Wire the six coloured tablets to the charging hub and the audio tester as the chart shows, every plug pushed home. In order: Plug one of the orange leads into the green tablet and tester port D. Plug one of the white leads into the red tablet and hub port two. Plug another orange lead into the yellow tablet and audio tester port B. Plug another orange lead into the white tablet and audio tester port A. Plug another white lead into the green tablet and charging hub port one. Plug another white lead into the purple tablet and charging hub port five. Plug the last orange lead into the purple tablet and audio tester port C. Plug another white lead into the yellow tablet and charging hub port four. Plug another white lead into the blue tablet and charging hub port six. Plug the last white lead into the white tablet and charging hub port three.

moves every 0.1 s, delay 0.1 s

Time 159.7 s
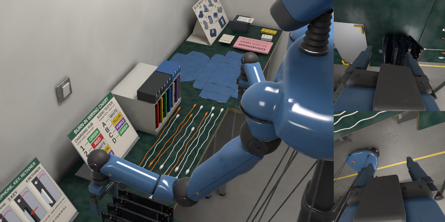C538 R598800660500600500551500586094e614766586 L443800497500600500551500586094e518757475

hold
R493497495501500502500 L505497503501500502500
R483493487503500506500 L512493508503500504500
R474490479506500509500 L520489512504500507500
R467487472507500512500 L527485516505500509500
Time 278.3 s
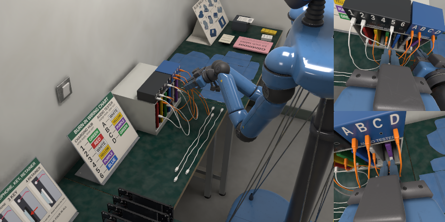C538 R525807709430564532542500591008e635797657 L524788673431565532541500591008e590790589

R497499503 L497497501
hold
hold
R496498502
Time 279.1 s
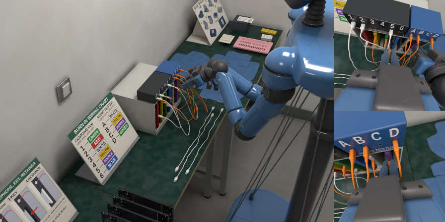C538 R521807711431565532542500591008e629796660 L523787673430564532541500591008e589789590

hold
hold
R496498502501500502500 L499500500
R494498504502500504500
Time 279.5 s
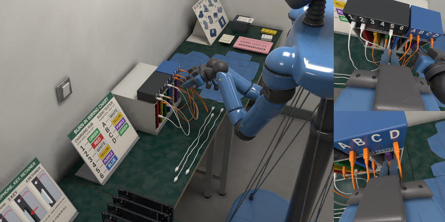C538 R520807712431565531542500591008e628796660 L523787673430564532541500591008e589789590

R493498504502500505500
R492497504502500504500
R490497505503500504500
R489497505503500505500
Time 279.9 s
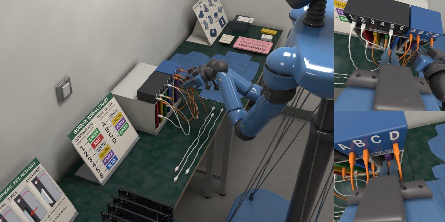C538 R519807712428562532541500591008e629796660 L523786673430564532541500591008e589789590

hold
hold
R496497502
R500498500501500502510
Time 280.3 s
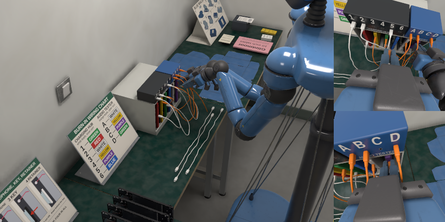C538 R518807713427560533541500591008e629796660 L523786673430564532541500591008e589789590

R500498500500500501509
hold
hold
R500499500
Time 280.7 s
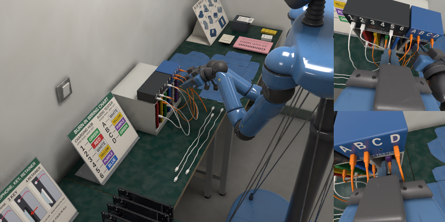C538 R518807713427560533541500591018e629796660 L522787673430564532541500591008e589789590

hold
hold
hold
hold
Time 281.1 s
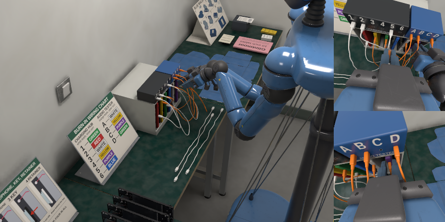C538 R518807713427559533541500591017e629796660 L523787673430564532541500591008e589789590

hold
hold
R511495495499500498500
R522491490498500495500
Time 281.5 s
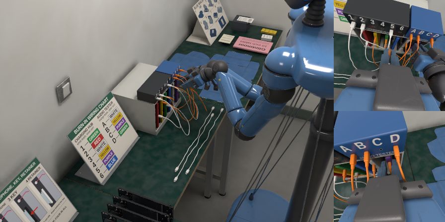C538 R519806712427560533541500591017e629796660 L523787673430564532541500591008e589789590

R532492485498500496500
R540495481499500498500
R545498480 L501499500
R547501482500501499500
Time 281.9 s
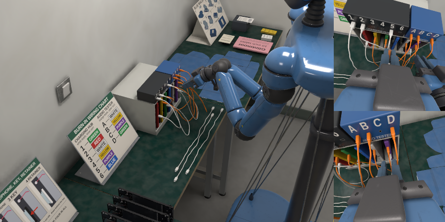C538 R534804705430564532541500591017e639798656 L523787673430564532541500591008e589789590

R547504493500503500500
R545507507500505500500 L501500502
R538510523500506500500 L506500513
R531512534500508500500 L511500526
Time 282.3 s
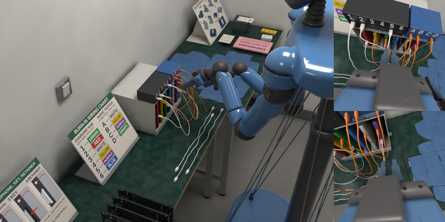C538 R556806707432564536547500588017e658798644 L524787676430564532541500591008e589788592

R527513539500509500500 L516500538
R525512539500509500500 L519501546
R520510531500507499500 L520501549
R513506521500505499500 L516501547500501500500
